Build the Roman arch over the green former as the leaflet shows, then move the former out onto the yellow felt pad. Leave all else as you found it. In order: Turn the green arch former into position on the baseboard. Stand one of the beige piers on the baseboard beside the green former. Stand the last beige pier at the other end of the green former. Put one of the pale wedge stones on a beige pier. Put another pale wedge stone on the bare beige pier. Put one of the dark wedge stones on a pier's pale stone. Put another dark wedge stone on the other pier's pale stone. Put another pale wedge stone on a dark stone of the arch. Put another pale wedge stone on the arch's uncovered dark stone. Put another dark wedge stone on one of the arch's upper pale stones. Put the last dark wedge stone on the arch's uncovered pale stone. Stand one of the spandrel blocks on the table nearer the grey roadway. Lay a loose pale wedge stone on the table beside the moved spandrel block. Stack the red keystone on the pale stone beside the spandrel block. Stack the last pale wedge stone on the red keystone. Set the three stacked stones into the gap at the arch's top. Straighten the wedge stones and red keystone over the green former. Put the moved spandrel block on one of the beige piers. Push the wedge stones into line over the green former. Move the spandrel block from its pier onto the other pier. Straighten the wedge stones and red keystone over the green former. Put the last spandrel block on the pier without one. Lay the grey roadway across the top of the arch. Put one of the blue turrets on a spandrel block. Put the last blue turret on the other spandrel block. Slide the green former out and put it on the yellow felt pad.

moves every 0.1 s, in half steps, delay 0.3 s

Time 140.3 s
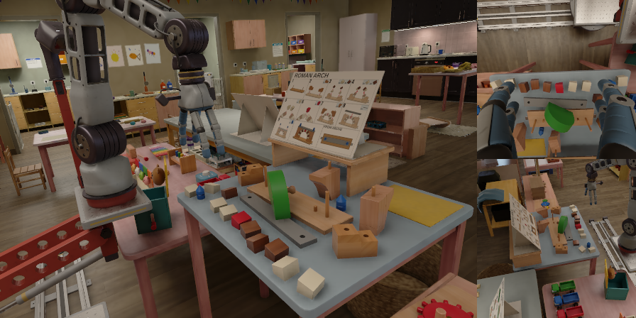C518 R474546438501600500451501587126t518426647i518574647m482574647r482426647e401447485

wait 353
B500498502
B500494505
B500488509
B500482513
B500477518
B500472522
B500467526
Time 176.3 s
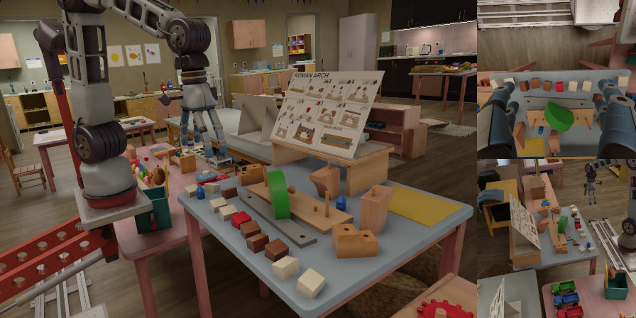C518 R476546438501600500449501586126t518426647i518574647m482574647r482426647e402447483

B499462529
B497458533
B496453536
B495448539
B493443542
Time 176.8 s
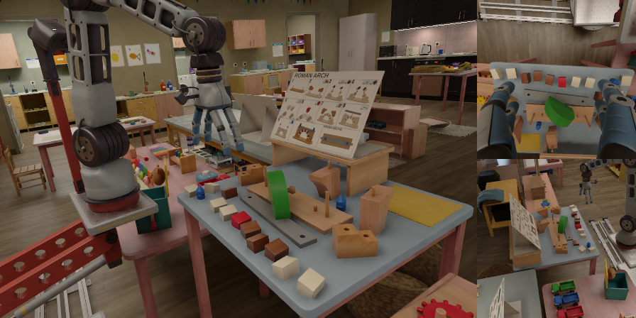C518 R487546438501600500440501580126t518426647i518574647m482574647r482426647e408447476

B490440545
B488436547
B485433549
B482431551
B479430552
